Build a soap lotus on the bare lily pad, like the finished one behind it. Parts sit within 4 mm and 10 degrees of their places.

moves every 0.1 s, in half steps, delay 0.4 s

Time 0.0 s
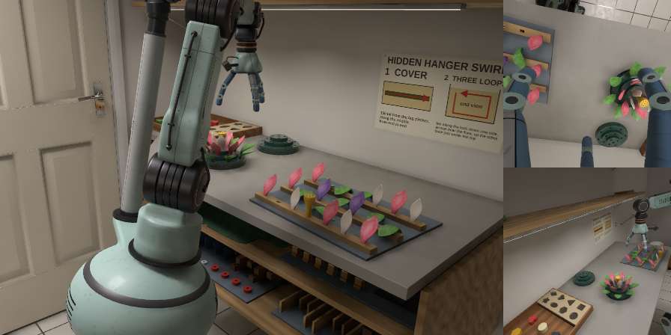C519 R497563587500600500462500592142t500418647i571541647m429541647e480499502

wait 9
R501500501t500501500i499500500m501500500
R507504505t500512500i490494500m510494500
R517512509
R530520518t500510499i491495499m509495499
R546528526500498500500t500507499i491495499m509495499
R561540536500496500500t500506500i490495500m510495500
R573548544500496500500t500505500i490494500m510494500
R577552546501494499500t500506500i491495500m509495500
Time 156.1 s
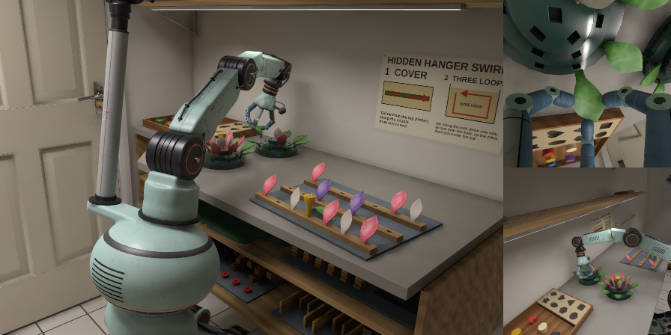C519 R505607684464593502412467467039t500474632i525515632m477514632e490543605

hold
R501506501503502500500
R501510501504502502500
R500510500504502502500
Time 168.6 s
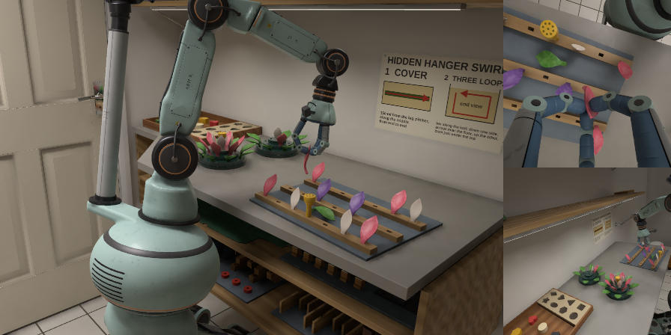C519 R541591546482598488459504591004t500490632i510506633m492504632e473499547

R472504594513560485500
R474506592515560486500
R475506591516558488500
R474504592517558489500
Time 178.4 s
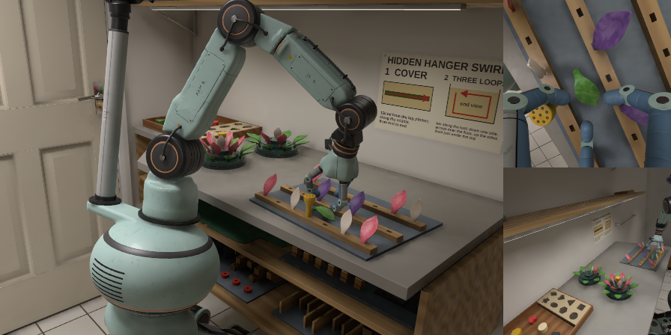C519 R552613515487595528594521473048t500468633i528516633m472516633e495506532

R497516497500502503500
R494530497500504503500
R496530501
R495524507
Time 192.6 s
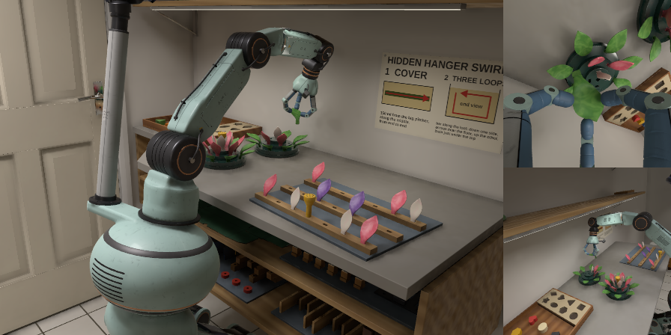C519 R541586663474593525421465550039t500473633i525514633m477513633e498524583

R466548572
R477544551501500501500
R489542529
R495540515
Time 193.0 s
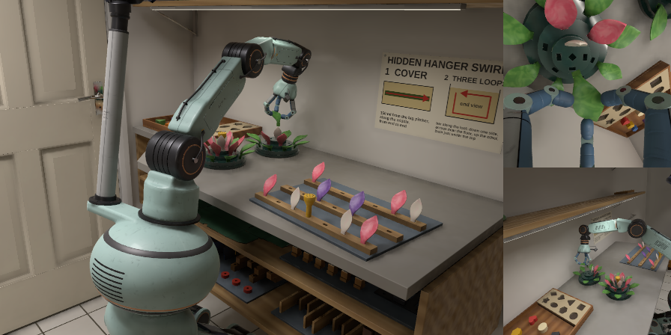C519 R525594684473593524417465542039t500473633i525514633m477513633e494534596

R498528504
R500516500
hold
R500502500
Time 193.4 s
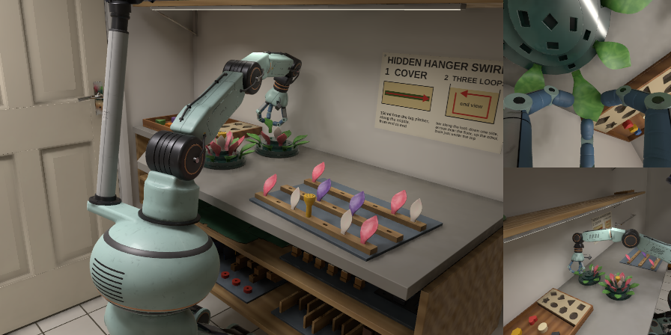C519 R519605696472593524417464542039t500473633i525513633m477513633e494548605

hold
hold
hold
R503504500
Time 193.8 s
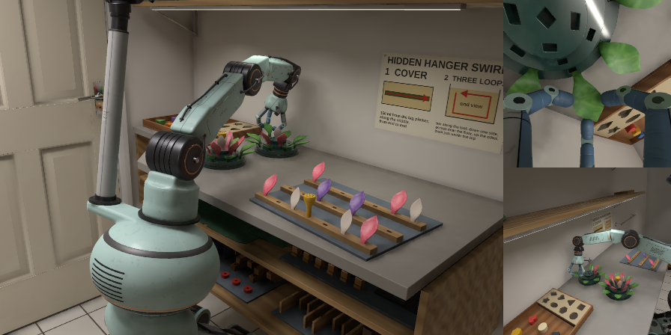C519 R519608697472593525417464542039t500473633i525513633m477513633e494547605

R507508502500502500500
R507508502500504500500
R504508502501504501500
R501508504
R500508503
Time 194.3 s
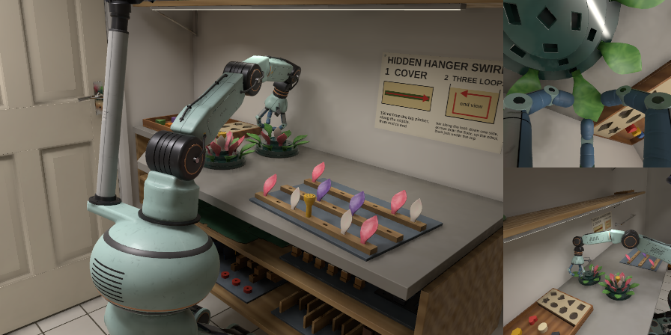C519 R519609697472593525417464542039t500473633i525513633m477513633e494547605

R498510504
R498508504
R499508501
R500506500
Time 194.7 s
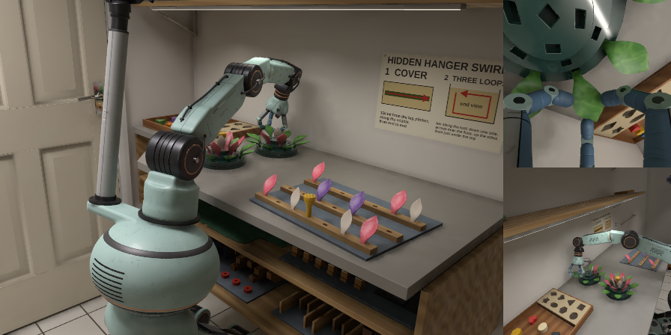C519 R520610697472592526418463544039t500473633i525513633m477513633e495548605

R501508499
R501510499
R500510500
R500510500
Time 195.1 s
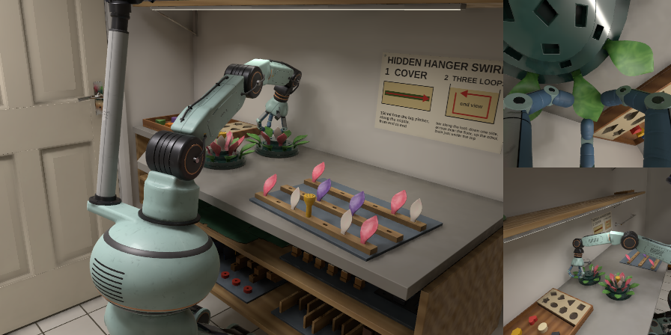C519 R520612698472592526418463544039t500473633i525513633m477513633e495549606

R500510500
R500508500
hold
R500500500
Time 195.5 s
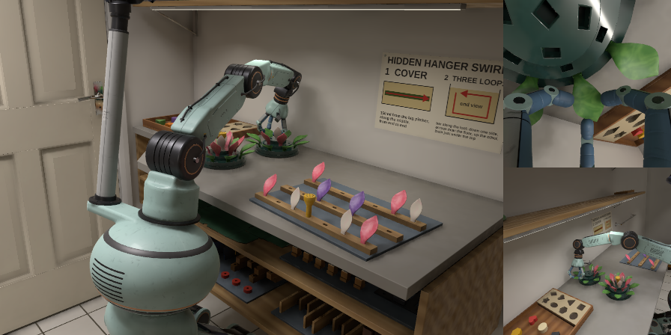C519 R520615698472592526418463544039t500473633i525513633m477513633e495550606

hold
hold
hold
hold
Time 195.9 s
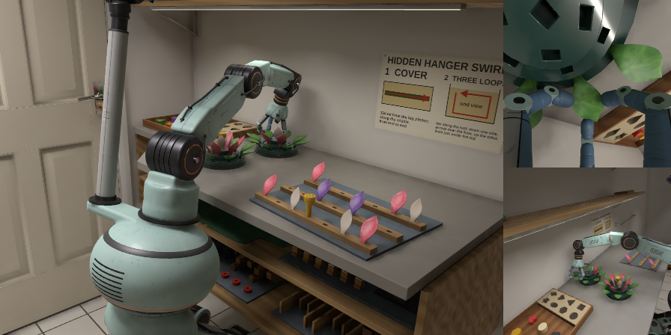C519 R520615698472592526418463543039t500473632i525514633m477513633e495550606

hold
Rt500502500i495496497m503499499
R499500499t500501500i499499500m501500500
Rt500498500i501501500m499501500
Rt500496500i503502500m497502500
Rt500495501i504502501m496502500
Rt500497500i503502500m496502500
Ri501501500
hold
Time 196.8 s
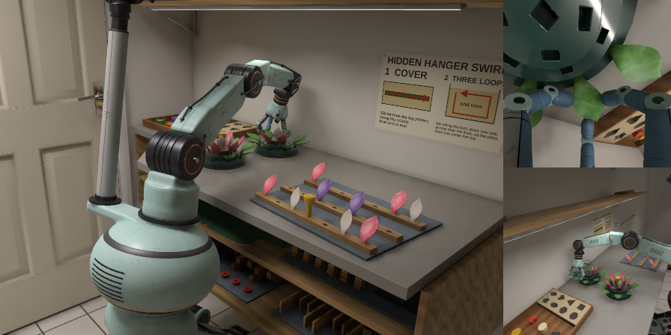C519 R520615698472592526418463544040t500473632i525514633m477514633e495549606

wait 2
R500498500
R501496499
R503490497
R505484493
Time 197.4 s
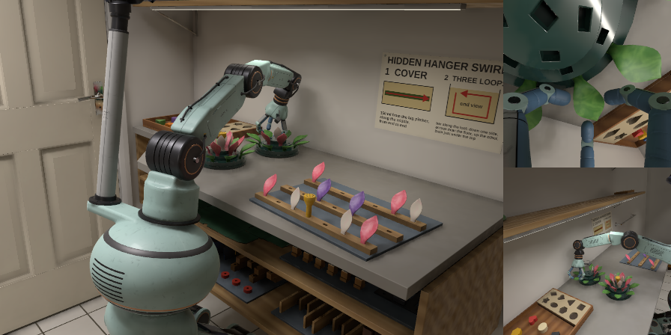C519 R520615698472592526418463544049t500468633i528516633m472516633e495549606

R506478492
R507474490
R511470485500502500500
R517466468499504499500
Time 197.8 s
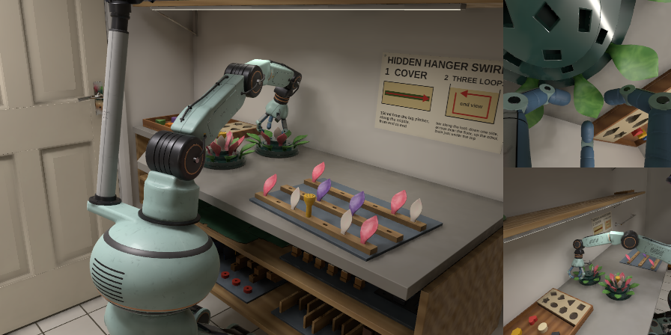C519 R520614697472592526418463544049t500468633i528516633m472516633e495549605

R522462447497512500500i499499499m501499499
R526458427494526503500t500503499i496498498m504497498
R529458413491538502500t500500501i499500500m501499500
R529462405488552505500t500500501
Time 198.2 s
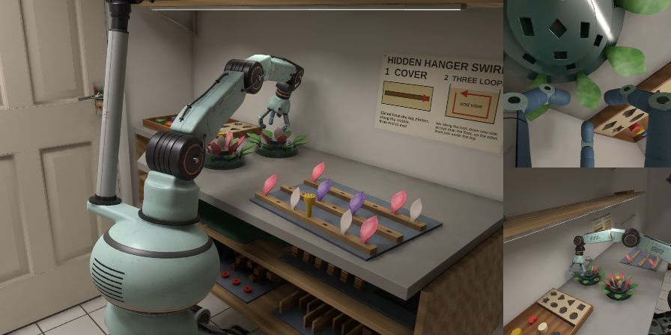C519 R522608694473593526418463544049t500468633i528516633m472516633e495546603

R528466406487560507500t500499500i501501500
R528468406488564505500m499501500
R527470405490568507500
R524472402493568507500
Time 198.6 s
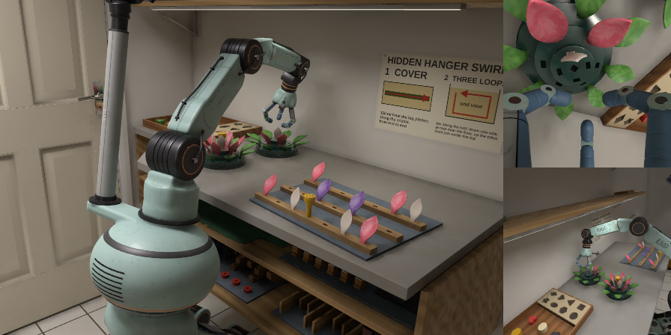C519 R528599677477593528431464563045t500469633i526515633m474515632e493529591

R524476402494566508500
R525478401494568508500
R525480401497568508500
R524482399500568508500
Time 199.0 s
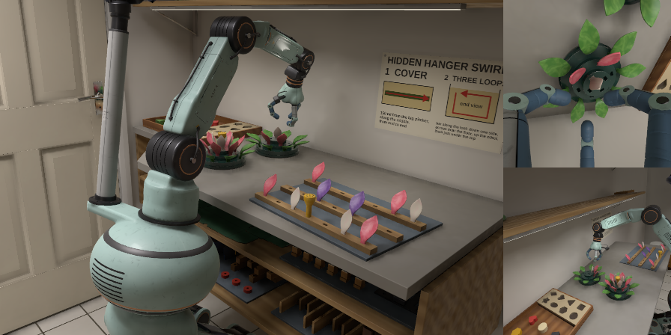C519 R534592657487594530473467591047t500469632i527516632m473516633e488514576

R523484400501568510500
R521486399501568510500
R521488399504568510500
R521490399507568510500
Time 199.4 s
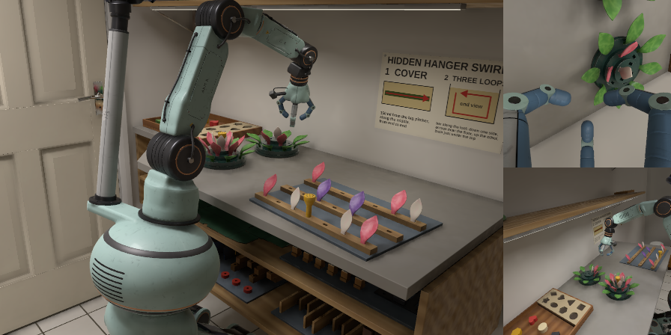C519 R540587635497594533523468592047t500469632i527516632m473516633e479504561

R516492412505558509500
R508496452503532506500
R502500487
hold
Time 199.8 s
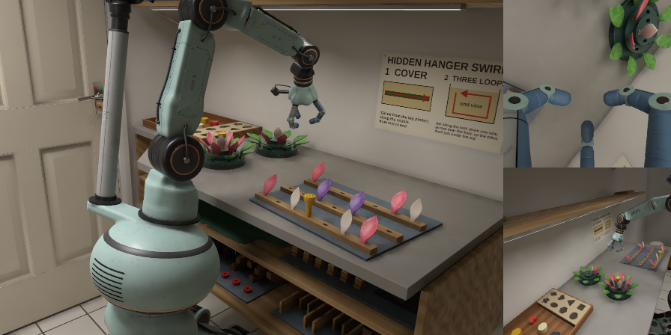C519 R545584612508593535569469566047t500469632i527516632m473516633e469498550

hold
R509498456504528504500
R515496413511556509500
R516496396515566511500
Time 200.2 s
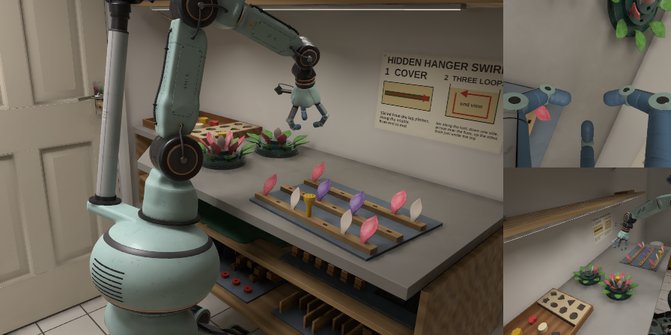C519 R546584603512593535582471549047t500469632i527516632m473516633e464497547

R516500399514564512500
R517502400515564513500
R516502399518564513500
R514504397521564514500
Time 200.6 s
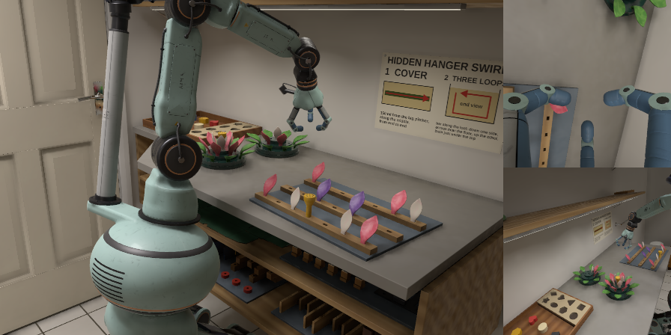C519 R548583591517591537593473524047t500469632i527516632m473516633e460496545

R514506400521562514500
R514508400522562512500
R511510400523560514500
R511512400525560515500
